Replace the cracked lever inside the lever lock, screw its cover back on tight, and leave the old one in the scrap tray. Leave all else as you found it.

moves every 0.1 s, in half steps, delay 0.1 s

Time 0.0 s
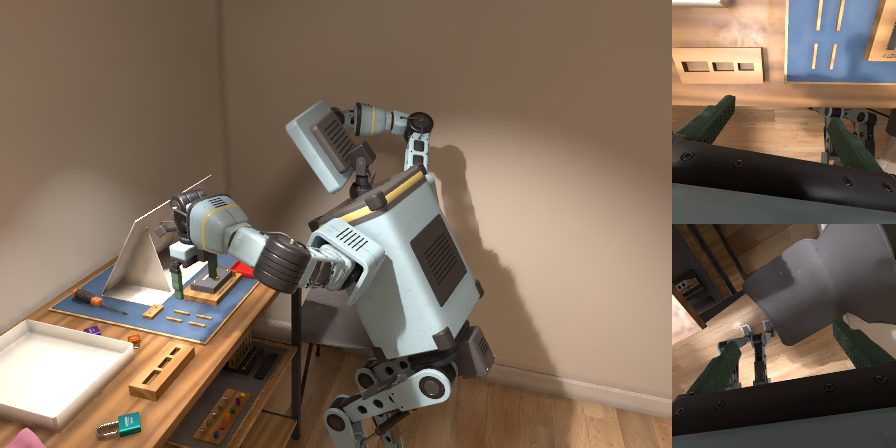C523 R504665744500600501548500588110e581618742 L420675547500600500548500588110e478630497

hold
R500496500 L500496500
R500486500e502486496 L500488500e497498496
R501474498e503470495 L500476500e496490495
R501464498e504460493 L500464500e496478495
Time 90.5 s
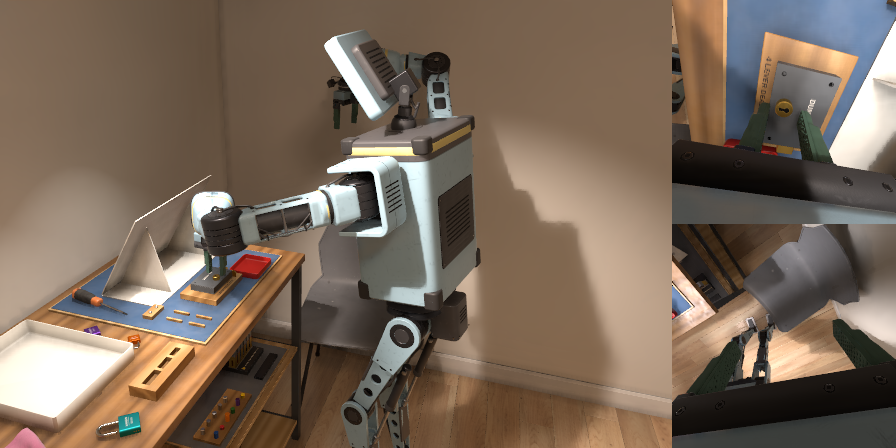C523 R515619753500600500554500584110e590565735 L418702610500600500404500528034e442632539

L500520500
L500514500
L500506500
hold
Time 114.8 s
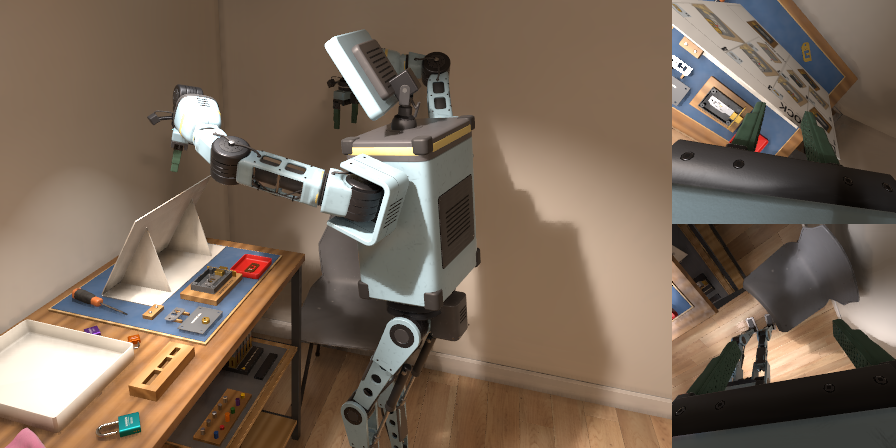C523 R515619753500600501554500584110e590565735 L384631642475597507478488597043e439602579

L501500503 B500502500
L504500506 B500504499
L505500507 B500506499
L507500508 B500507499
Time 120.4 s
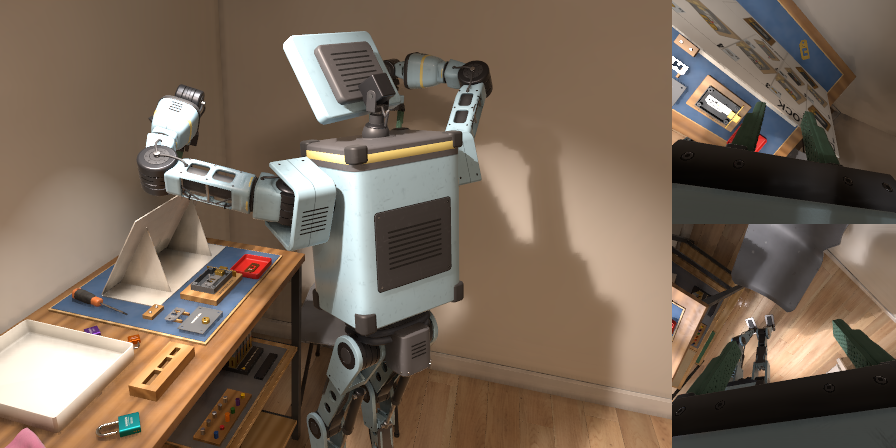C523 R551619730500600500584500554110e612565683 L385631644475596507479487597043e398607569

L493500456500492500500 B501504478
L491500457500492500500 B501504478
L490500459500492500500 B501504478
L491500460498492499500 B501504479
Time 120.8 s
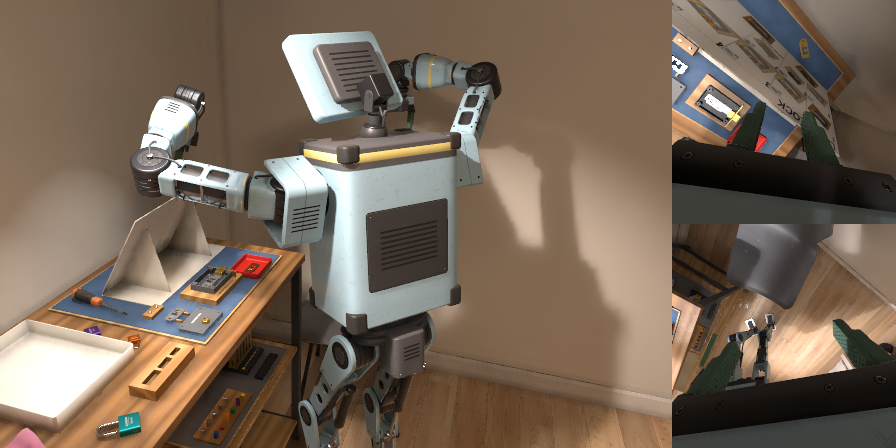C523 R560619728500600500588500548110e617565677 L385631644475596508479487597043e393608569

L493500461498492499500 B501503479
L494500463500492500500 B501503480
L493500465500492500500 B501503481
L492502467500492500500 B501503483
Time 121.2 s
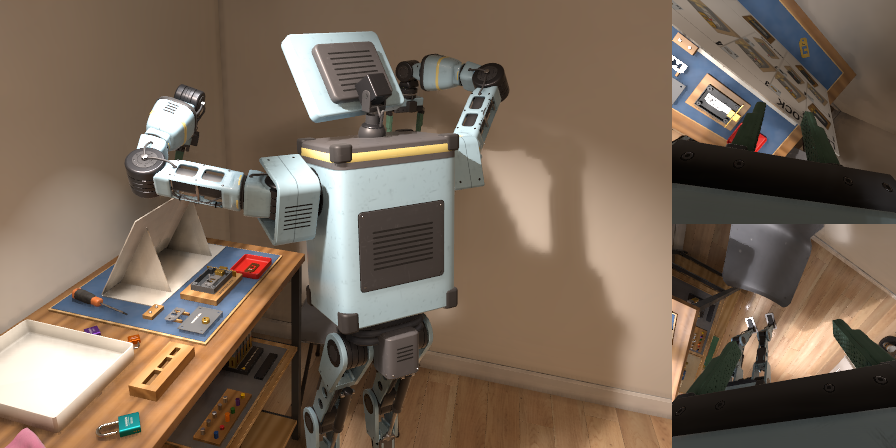C523 R567619725500600500590500543110e621565671 L385631644475596508480487597043e390609571

L493502470500494500500 B501503484
L495500470500494500500 B501503484
L494500472500494500500 B501503485
L495500475500494500500 B501503487
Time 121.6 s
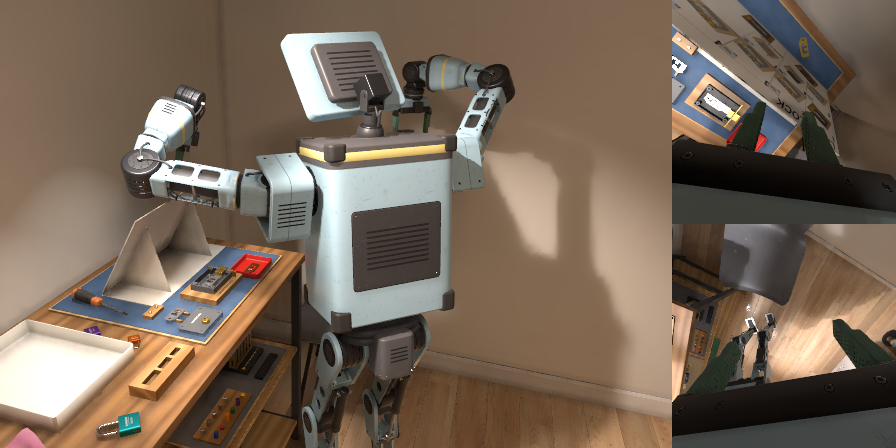C523 R572619723500600500592500538110e624565666 L385631645475596508480487597043e387610572

L496500478 B501502488
L495500479498496499500 B500502489
L496500482500496500500 B500502490
L497500483500496500500 B501501492
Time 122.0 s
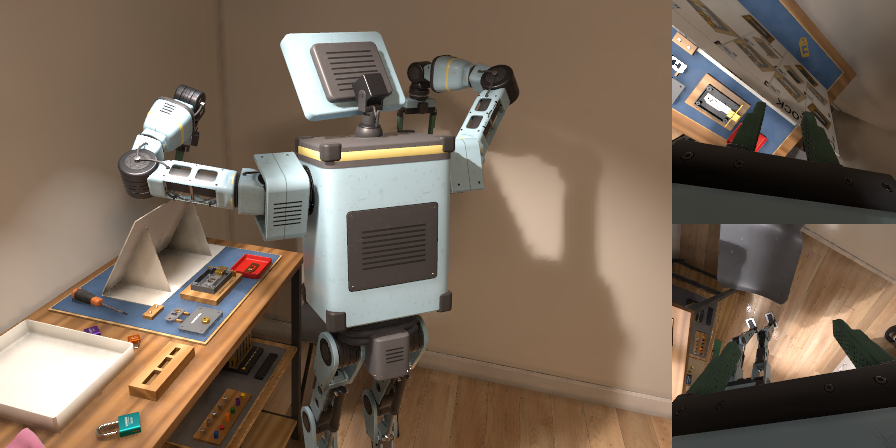C523 R576619721500600500594500535110e626565662 L385631645475597507480487597043e385611573

L498500486 B501501493
L497500492500498500500 B500501494
L496500494 B500501496
L499500493 B500501497
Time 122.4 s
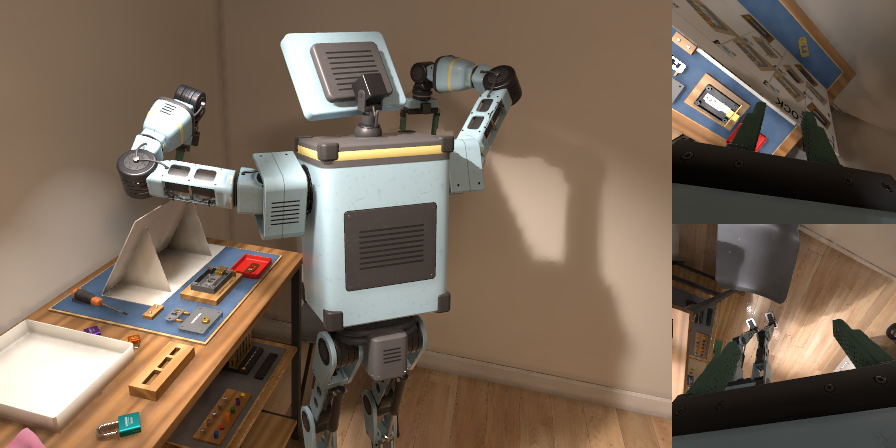C523 R578619720500600500594500533110e627565660 L385631645475596508480487597043e384611574

hold
hold
hold
hold
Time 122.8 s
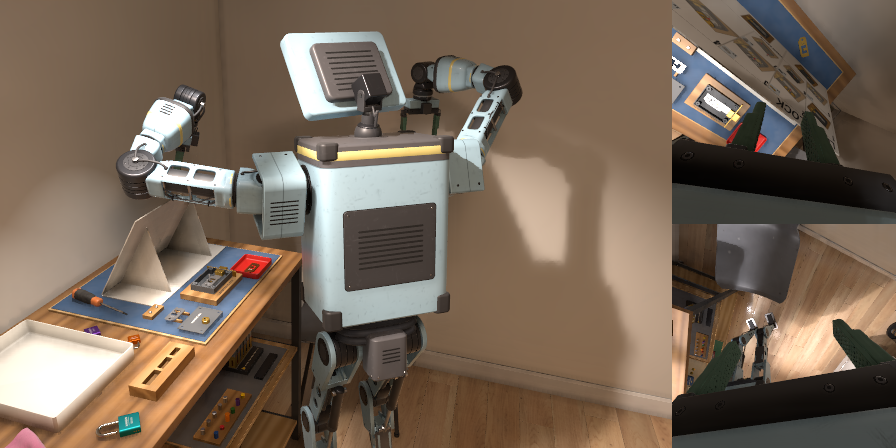C523 R579619720500600500595500532110e627565660 L385631645475596508480487597043e383611574

hold
L497502501
L483512507500496496500
L466524514499490493500
L449536521501484489500
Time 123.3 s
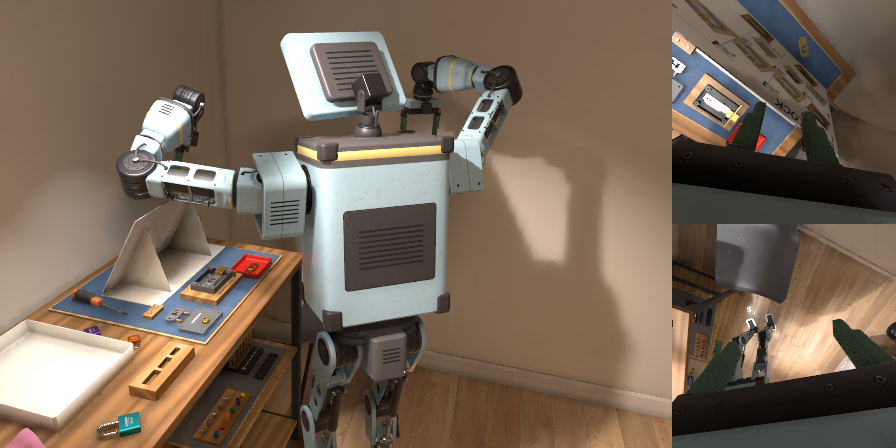C523 R579619720500600501595500532110e627565660 L384632645476597507479487597043e383612574

L436546528500480487500
L429554529500478487500
L432558528500478487500
L434562527500478487500
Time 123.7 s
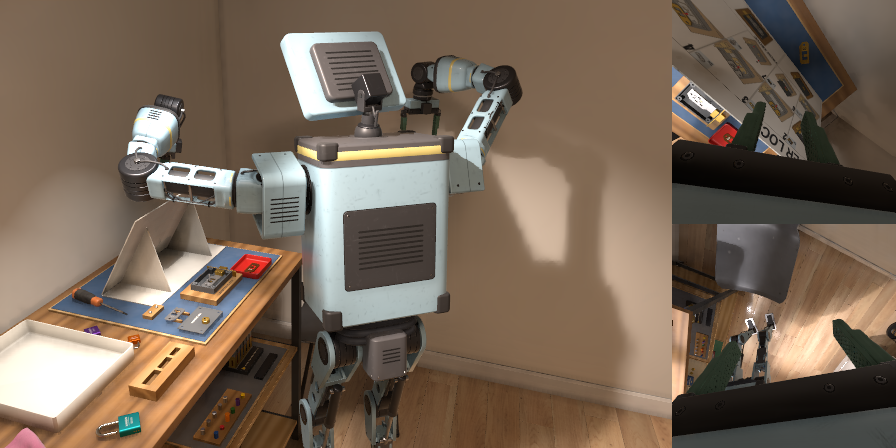C523 R579619720500600500595500532110e627565660 L371642651485599504464490593043e383614577

L437568526499480488500
L443574525498480490500
L446576522499480493500
L449574521499482493500
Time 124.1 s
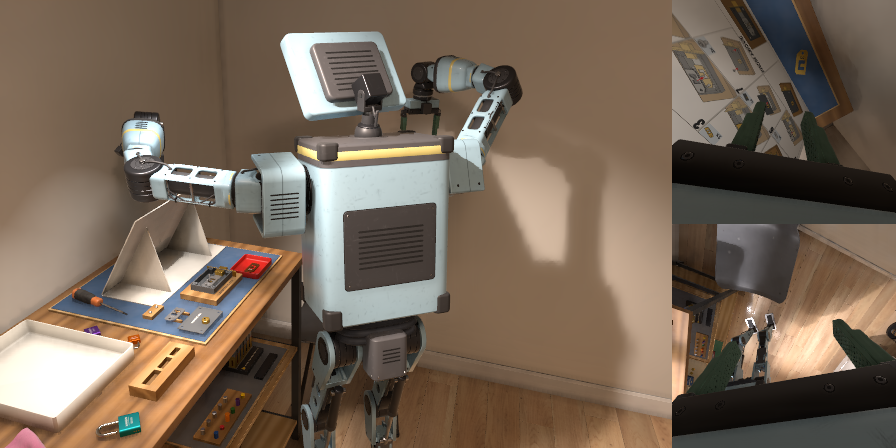C523 R579619720500600501595500532110e627565660 L357657656494600501448496585043e384618584

L455568517499484493500
L468552515500486496500
L479534510499492497500
L489516503500496500500
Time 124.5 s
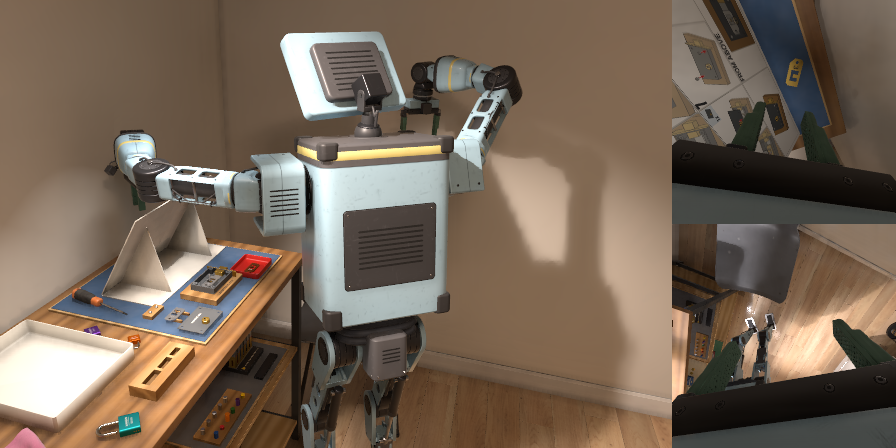C523 R579619720500600500595500532110e627565660 L347672659500600500437500578043e386622594

hold
L500500500
hold
hold
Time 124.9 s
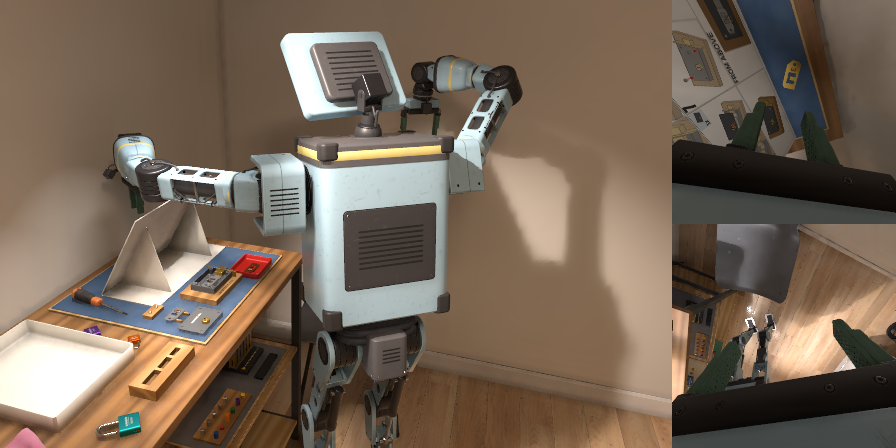C523 R579619720500600501595500532110e627565660 L346674660500600500436500577043e387622595

L499500497 B500500499
L497500492 B500501497
L497500485500498500500 B500501494
L495500479500496500500 B500501492
L493500474500496500500 B501502490
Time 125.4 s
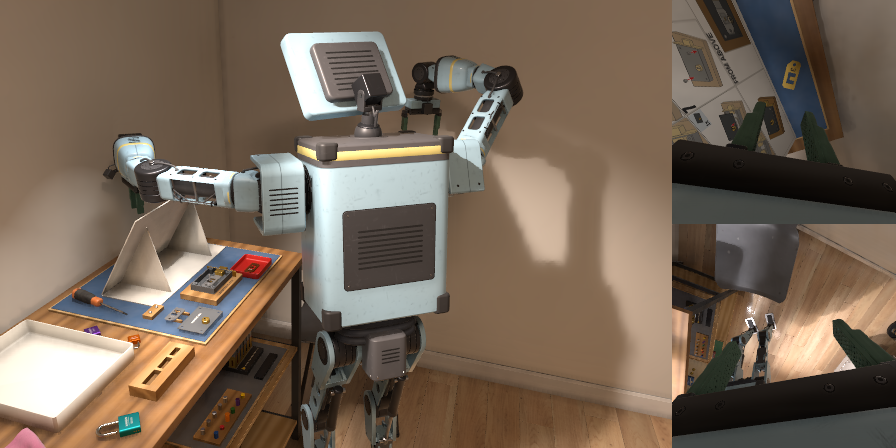C523 R580619719500600500595500532110e627565659 L346674660499600500436500577043e386623594

L493502470501496498500 B501502488
L490502466499494497500 B501502486
L491502461498494499500 B500503484
L491500457500492500500 B500503483
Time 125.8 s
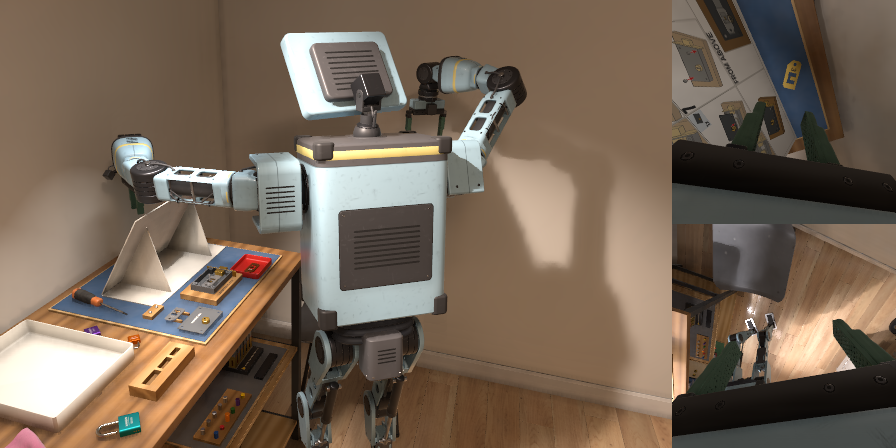C523 R583619718500600500596500528110e629565655 L346674660500600500436500577043e384623593

L488500453500492500500 B501503482
L487500451500492500500 B501504480
L488502449500492500500 B501504478
L485502445501492498500 B501504478
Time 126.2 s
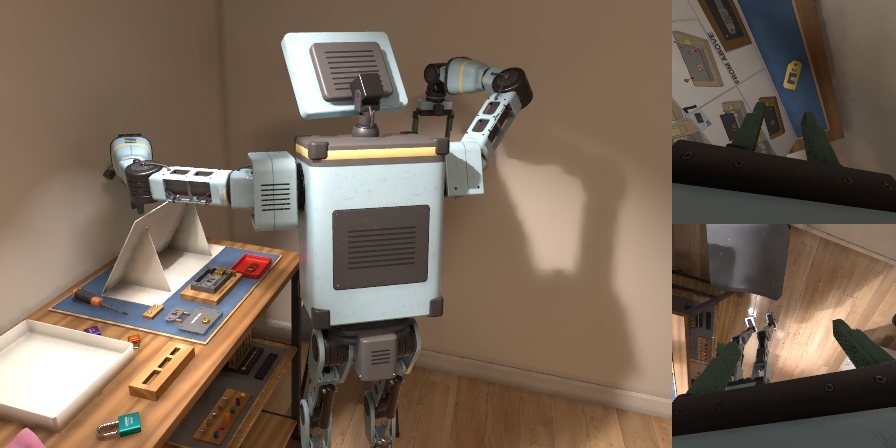C523 R589619714500600500597500523110e631565649 L346674660500600500436500577043e380622592

L486500444501492498500 B501504478
L486502444500490500500 B501504477
L486502444500490500500 B501504477
L486502444498492499500 B501504477
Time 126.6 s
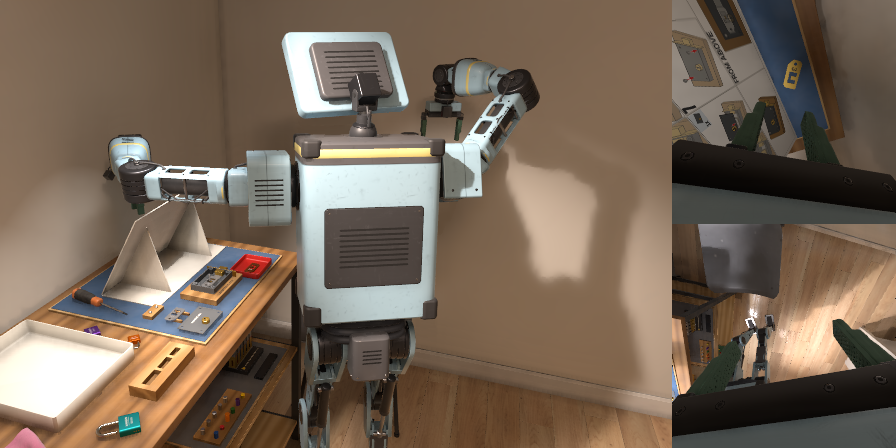C523 R596619709500600500599500516110e633565641 L346674660500600500436500577043e377622590

L486502444498492499500 B501504477
L487502446500490500500 B501504477
L488500449501490498500 B501504479
L488502449501492498500 B500503480
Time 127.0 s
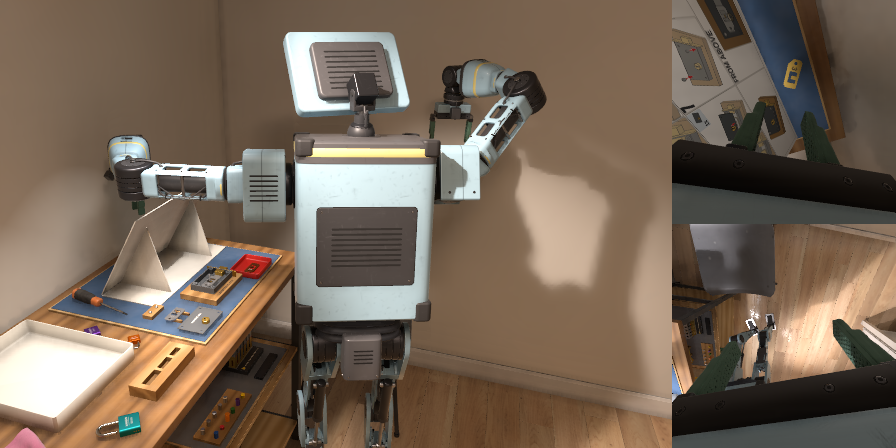C523 R603619704500600500600500509110e635565633 L346674661499600500436500577043e375620589

L487502451500492500500 B500503481
L490500454500494500500 B501503482
L491500461500494500500 B501503483
L490502466498494499500 B501503485
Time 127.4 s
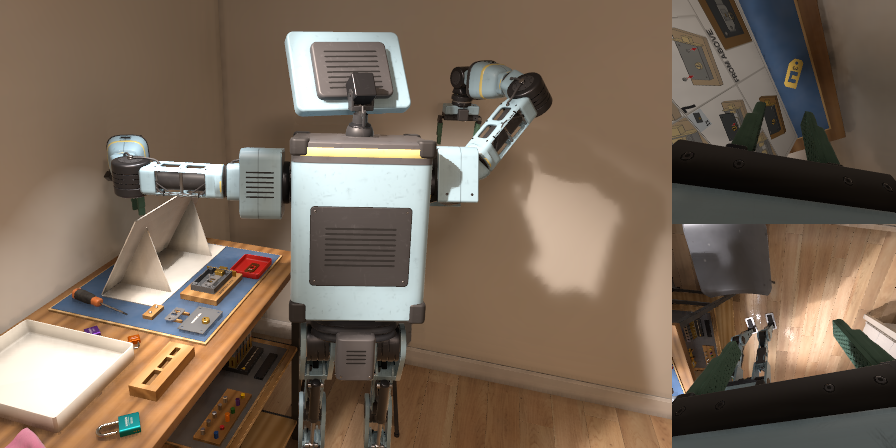C523 R608619699500600500600500503110e636565627 L346674660500600500436499577043e373618588

L493502470498496499500e501502471 B501502487
L493500474500496500500 B500502489
L495498479500496500500 B500502491
L496502482 B500501494
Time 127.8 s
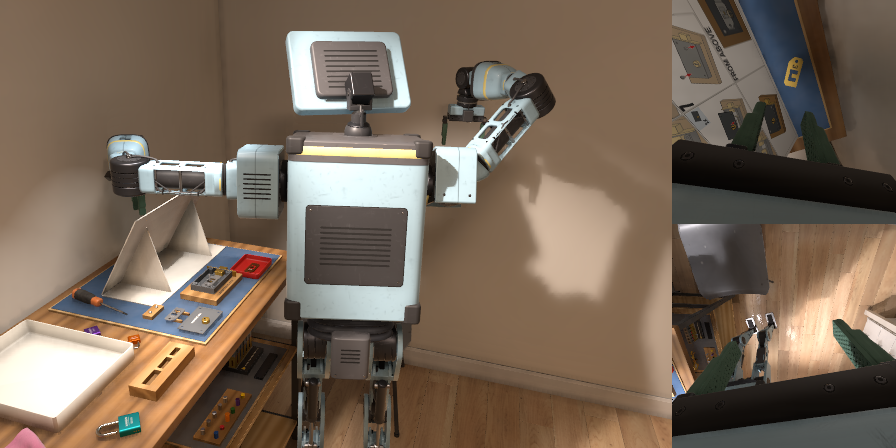C523 R612619695500600501600500498110e636565622 L347674661500600500437500577043e372617589

L496500491500498500500 B500500496
hold
L501500498
hold
